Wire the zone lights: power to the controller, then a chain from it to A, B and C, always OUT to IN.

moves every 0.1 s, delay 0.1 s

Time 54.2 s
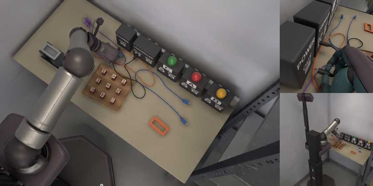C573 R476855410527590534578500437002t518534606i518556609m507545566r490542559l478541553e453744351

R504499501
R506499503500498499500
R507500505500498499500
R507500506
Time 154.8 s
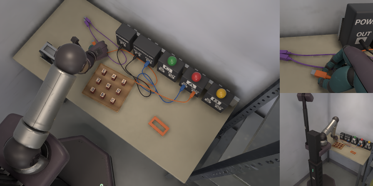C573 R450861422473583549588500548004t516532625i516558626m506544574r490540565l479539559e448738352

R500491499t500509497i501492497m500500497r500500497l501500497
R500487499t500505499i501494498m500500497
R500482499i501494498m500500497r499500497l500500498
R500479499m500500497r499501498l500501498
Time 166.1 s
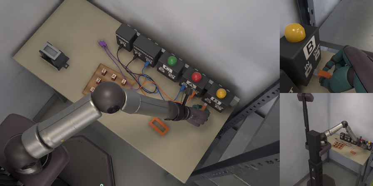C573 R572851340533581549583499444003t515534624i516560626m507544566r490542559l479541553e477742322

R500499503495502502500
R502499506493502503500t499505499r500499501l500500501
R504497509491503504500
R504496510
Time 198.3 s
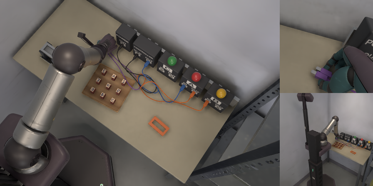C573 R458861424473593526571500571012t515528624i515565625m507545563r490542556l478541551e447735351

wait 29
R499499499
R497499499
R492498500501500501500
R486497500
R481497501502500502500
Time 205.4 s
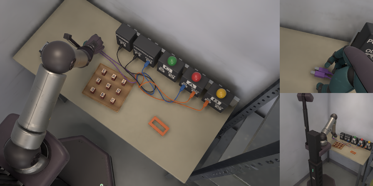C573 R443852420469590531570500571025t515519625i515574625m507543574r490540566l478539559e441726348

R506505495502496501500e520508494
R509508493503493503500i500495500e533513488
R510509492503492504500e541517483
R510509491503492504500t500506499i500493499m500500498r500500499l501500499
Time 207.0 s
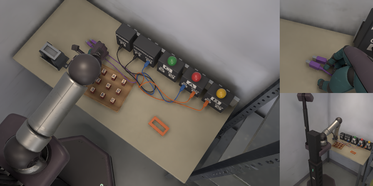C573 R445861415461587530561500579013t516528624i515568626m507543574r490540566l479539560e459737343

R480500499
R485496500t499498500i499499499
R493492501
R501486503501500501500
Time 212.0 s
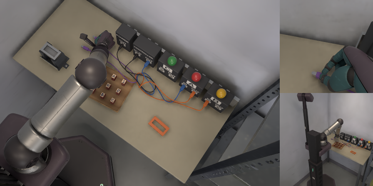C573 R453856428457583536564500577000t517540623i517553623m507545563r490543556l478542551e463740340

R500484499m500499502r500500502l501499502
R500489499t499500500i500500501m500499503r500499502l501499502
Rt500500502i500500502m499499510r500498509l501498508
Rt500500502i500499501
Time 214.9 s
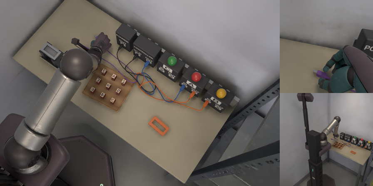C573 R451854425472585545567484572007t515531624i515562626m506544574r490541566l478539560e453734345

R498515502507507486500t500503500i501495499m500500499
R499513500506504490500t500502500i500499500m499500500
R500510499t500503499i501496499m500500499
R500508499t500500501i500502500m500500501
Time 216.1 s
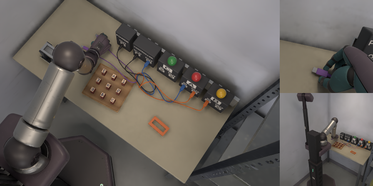C573 R453860429487584552569471566005t516534625i515564626m506544574r490540566l478539560e445743356

R507502505490500511500t498499500i500497499
R506501505488499512500i500497499
R506501504488500512500t497499500
R507501504489500511500i500498499
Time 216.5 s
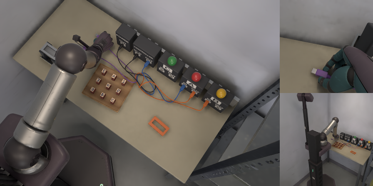C573 R455861431476587543572486568005t517532625i515561626m506544574r490540566l478539560e447741353

R506501504492500509500t496501499i500498499
R506501503494500506500t498501500i501494500
Rt499504499i500498500
Rt500509498i501495498m500500499r500500499l500500499
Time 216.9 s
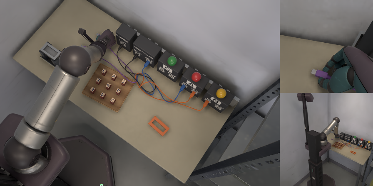C573 R456861432468588535573499569006t516531625i516559626m506544574r490540566l478539560e451740351

R501499500t500514496i501492496m500500497r500500497l501500497
Ri501491496
R501497499t500510497i501491497m500500497r500500497
R501495499t500507498i501493498m500500497r500500497l501500498
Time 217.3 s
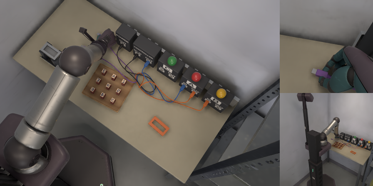C573 R457861432468588534573500569003t516534624i516559625m506544571r490540563l479539557e451740351

R500491499t500506498i501494498m500500497l500500498
R500487498t500507498i501492498m500500497r500500497l500500498
R500482498t501507498m500500497l500500498
R500478499m500500497r500501497l500501498
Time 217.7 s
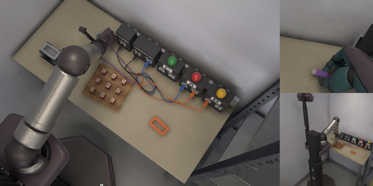C573 R457859432468588534573500569003t516533624i516559625m506544568r490540560l479539555e450738350

R501477499500500501500t501506499i501494498m500500497
R500479499t501507498i501493497l500501499
R501484499t501506498i501495498r500501499l500501499
R501489499t501507498i501494498
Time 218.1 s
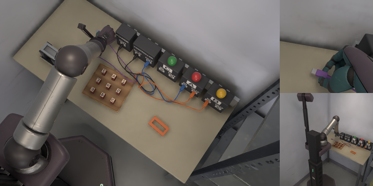C573 R457852432467588534573500569003t516533624i516559625m507544565r490541558l478541553e449733348

Rt500508498i501493498m500501499r500501499
hold
hold
hold
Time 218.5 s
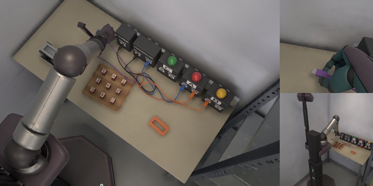C573 R457850432467588534573501569004t516534624i516560625m507545564r490542557l478541552e449731347

R502495494501502501500
R504490489502505502500
R508482480505510503500t501507498i501491497r499501499l500500499
R512474472507514504500t501508498i501490497m500500499
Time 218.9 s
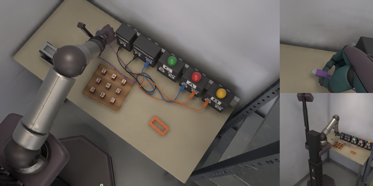C573 R457849431468588536575501566004t516534624i516560625m507545564r490542557l478541552e449730346

R514467464509519506500t501505499i501494499
R516461458510523506500t501504499i501495499m500499501r500500501l501500501
R519459455511527506500m500499502r500499502l501500502
R523461454511529505500t501506498i501494498
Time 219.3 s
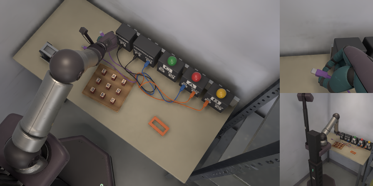C573 R462838420472581551587500549004t517533624i516559626m507545564r490543557l478541552e449721339

R529466456509530504500t500507498i501493498
R534472458507530503500t500508498i501492497r500500499l500500499
R541478460505530502500t500509498i501491497m500501499r500501499
R546484461504529501500t500510497i501490496m500501498r500501498
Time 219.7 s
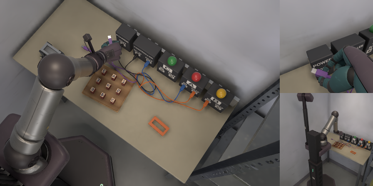C573 R472827407488575566598500517003t517533624i516559625m507544565r490542557l478541552e444711332

R551489461503526501500t501511497i502490497
R553494460501524501500l500501499
R555499459500522501500t500509497i501491497
R555503459498522501500t500505498i500494498
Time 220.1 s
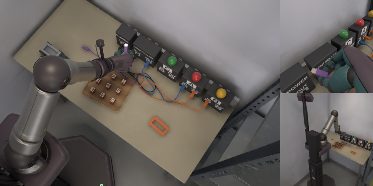C573 R489823395507573569599502488003t517534624i516559625m507545563r490543556l478542551e442708329

R554509461496521501500t500504499i500495498m500499501r500500501l501499501e503508508
R550516464494521502500m500499502r500499502l501499502
R544527469490521504500m500499503
R538536474487521507500r500499502
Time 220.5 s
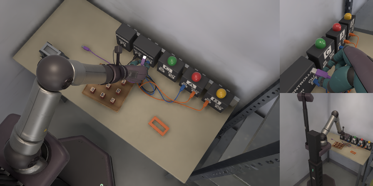C573 R507827383521576562594502465004t516533624i516559625m507544564r490542557l478541552e444709330

R531543482485520509500t501507498i501494498r500500501e496536542
R524546490485518509500t500508498i501493498m500501499r500501500e506539535
R518543496488514508500t500509498i501492498m500501498r500501498l500500499e514537524
R512537498491510507500t500510497i501490497
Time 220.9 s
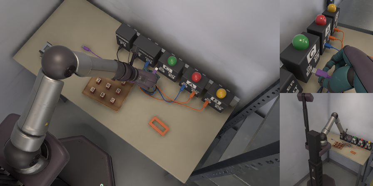C573 R518841377526586544584503445003t517534624i516559625m507544565r490542558l478541553e443719341

R508527500t500505498i501493498
R505516500t500503499i501495499
R502508500m500499501r500500501l501500501
Rt500504499m500499502r500499502
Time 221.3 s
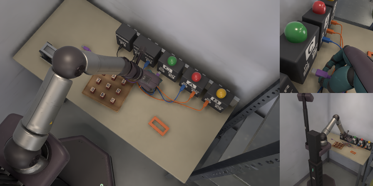C573 R521850377524590537580504440004t516533624i516559625m507545564r490543557l478541552e449728345

Rt500505499
hold
hold
R501500501500500499500
R502500502500500498500
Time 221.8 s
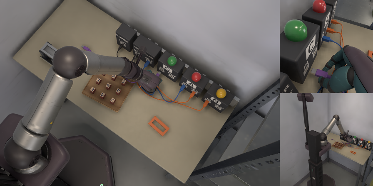C573 R521850377524590537580504440003t516533624i516560626m507544566r490542559l479541553e449729345

R503500504500500497500
R504500505500499497500
R504500505
R504500504
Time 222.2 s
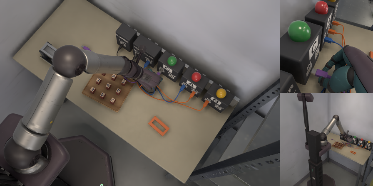C573 R522851378526589537580501440003t516533624i516560626m507544566r490542559l479541553e448730346

R503500503500500499500
R502500503
hold
hold
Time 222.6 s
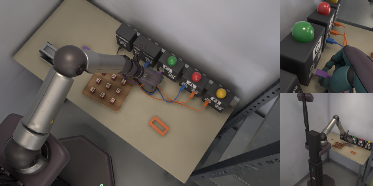C573 R523851380527589536580500440003t516533624i516560626m507544566r490542559l479541553e449731347

R500499500
hold
Rt501505499i500494498m500500501l500499501
Rt502506498i501493497
Rt502514495i502485494
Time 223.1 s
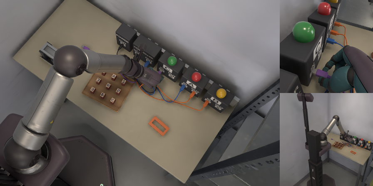C573 R523851380527589537580500440003t516533624i516559626m507544566r490542559l479541553e449731347

R501500501t503526489i505475488m499500500
R501500502t504532486i506470485m500501498r500501499l500501499
R502501504t503527489i505473487r500501498l501501498
R502501506t504530486i506470484m500501497
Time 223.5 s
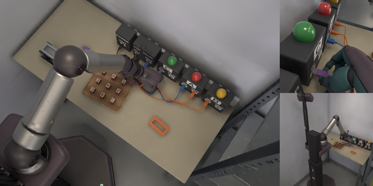C573 R523851380527589537580500440001t516535624i516558625m506544566r490542559l478540554e449731347

R502500508t505534483i507466481r500501498l500501498
R502500509t506537480i508463477
R501500508t506539479i509461476m500500499
R501500507t506538479
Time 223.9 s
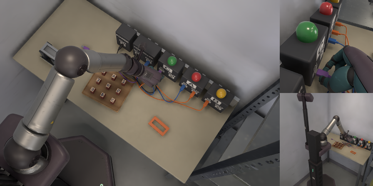C573 R524851381527589536580500440001t516536624i516559625m507545563r490543556l478542551e450732347

Ri509461475
hold
hold
R502499507
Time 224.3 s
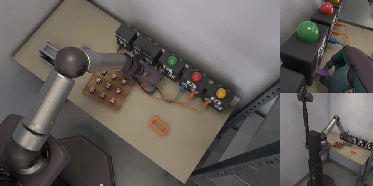C573 R524851382527589536580500440000t516537623i516560625m507545563r490543556l478542551e450733347

R502499509
R503499511
R503499514
R504499515t506537479i509460476
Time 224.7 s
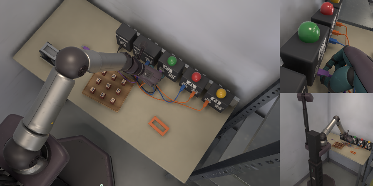C573 R524851382527589536580500439000t514538623i516561625m507545563r490543556l478542551e450733347

R503499515
hold
hold
hold
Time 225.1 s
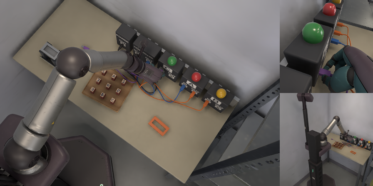C573 R524851384527589535579500439000t512540622i515563625m507545563r490543556l478542551e451733347

hold
R501499506
R501499502
R501499500
R501499498
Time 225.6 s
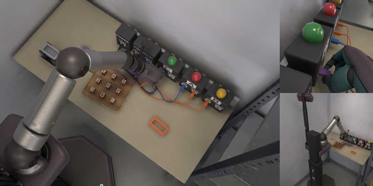C573 R524851384527589536580500439000t512540622i515563625m507545563r490543556l478542551e451733347

R500499497
hold
R501499499
R502499501t505527486i507466484
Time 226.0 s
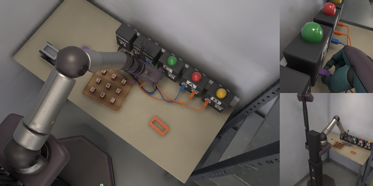C573 R524851384527589536580500440000t513540622i515563625m507545563r490543556l478542551e450733347

Rt501510497i502488497
Rt500499500i500501500
Rt501498500i500504500
Rt501496500i500506500
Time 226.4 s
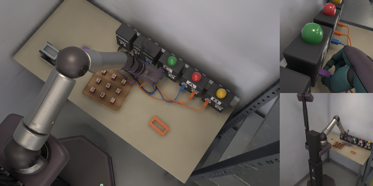C573 R525851384527589537580500440002t512537623i515564626m507545563r490543556l478542551e450733347

Rt502490501i500506500m500499505r500498503l501498502
Rt503489501i500503500m500499506r500499503l500499503
Rt502493501i500499500m500500506r500498507l501498506
Rm500500506
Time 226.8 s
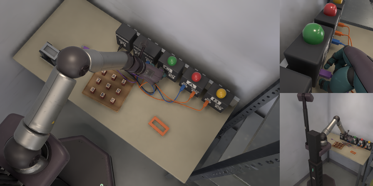C573 R525851384527589537580500440014t514528624i515570626m507544568r490542559l478540553e451733347

Rm500500502r500500504l500500502
Rm500500502r500500502l500500502
Rm499500502r500500502
R499499498l501499503
R498497497m500500502l500500501
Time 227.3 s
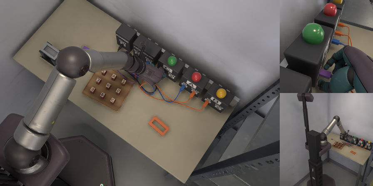C573 R525851384527589537580500440014t515526624i515568626m506544572r490541565l478539558e451733347

R497494495m500500502r500499501l500500501
R493488491
R489482488500499500500
R482477487500496500500
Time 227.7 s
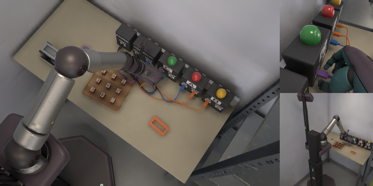C573 R524849382527589537580500440014t515526624i515568626m506543574r490540566l478539559e450731346

R475476490500491500500
R465482497501484499500
R457489505501477499500
R450498513502472499500
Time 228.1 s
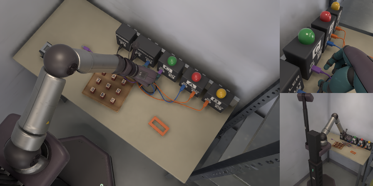C573 R515842380523589540587500450014t515526624i515568626m506543574r490540566l478539560e444722344

R448504518502468500500
R445508522502465500500
R443508525503463500500
R441508527504462500500
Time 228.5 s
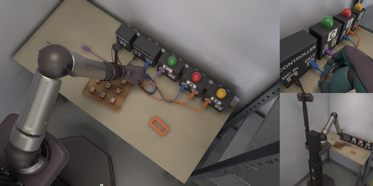C573 R498843386509588547598500483014t515526624i515568626m506543574r490540566l478539560e441718342

R440508528504462501500
R441508528504462501500
R441508529503461501500
R441508529503461501500
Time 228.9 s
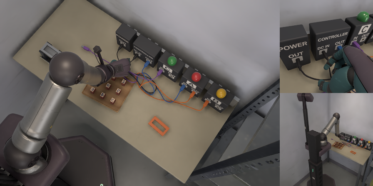C573 R478846396488586549597500524014t515526624i515568626m506543574r490540566l478539560e450719336

R442508529503461501500
R442508529503462502500
R442508529503462502500
R446507527503465502500
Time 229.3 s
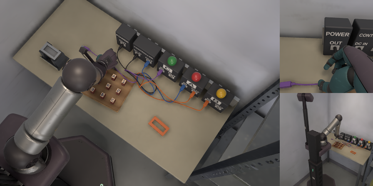C573 R458849405466585541578501562014t515526624i515568626m506543574r490540566l478539560e458724333

R452507525503468502500
R463505519502475501500
R474504514501482501500
R485502508501489500500
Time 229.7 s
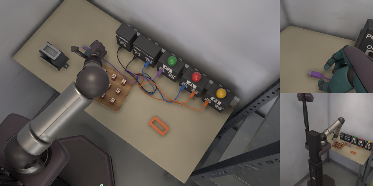C573 R442851412453583529553500585014t515526624i515568626m506543574r490540566l478539560e466733331

hold
hold
hold
hold
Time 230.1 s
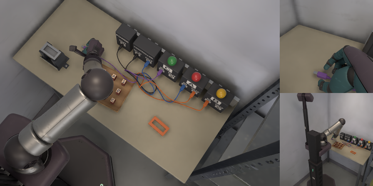C573 R439852414451583526547500588014t515526624i515568626m506543574r490540566l478539560e469736330

R499503499505500498500t500504501i500495500
R498506499510500495500
R496510498514500493500t500504500i500494500
R496512498516500491500i500497499
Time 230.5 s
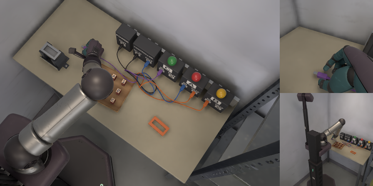C573 R439853414453583531547493588009t515530625i515564626m506544574r490540566l478539560e469737331

R497512498516501491500t501507498i501493498m500500499r500501499l501500499
R497512497516501492500t500502499i500497499l501500500
R498511497513501493500t501505499i501495499m500500498r500500498l500500499
R499511498510500495500t500507498i501493498m500500497r500500497l500500497
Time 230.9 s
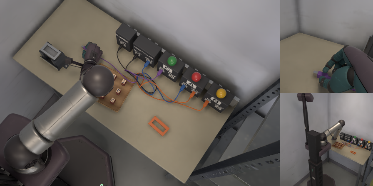C573 R438857414461580546546473585002t515534623i516558624m506544574r490541565l479539559e469744336

R500510498505500497500t500508498i501492498m500500497
R500508499m500500497r500500497
R501506501t499494502i498508503m500500502r500500502l500500502
R502506503i498511503m500500502
